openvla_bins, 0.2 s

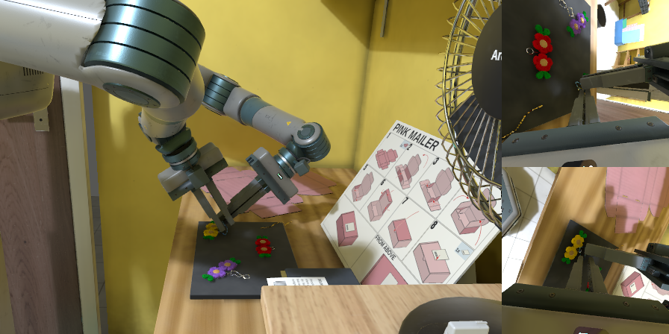R -57 117 865, 41 78 47, 83 -54 17, 13. L -59 111 899, -76 65 -3, -58 -70 -42, 2. Base. Camera 416, 5 -95 -30

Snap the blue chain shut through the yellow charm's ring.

126 124 123 128 128 128 25 128 128 128 128 128 128 0 128 128 128
